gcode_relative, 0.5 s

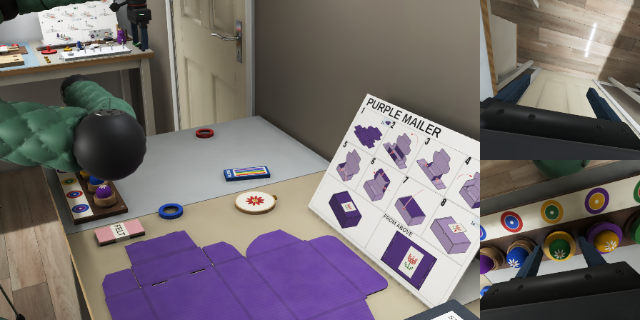R 499 -124 42, 0 0 -100, 0 100 0, 70. L 810 416 232, 0 0 -100, 0 100 0, 110. Base. Camera 321 -1417 647, 39 81 -43, 90 -44 -1

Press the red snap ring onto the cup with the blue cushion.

T1 G91 G1 X47.4 Y19.2 Z53.1
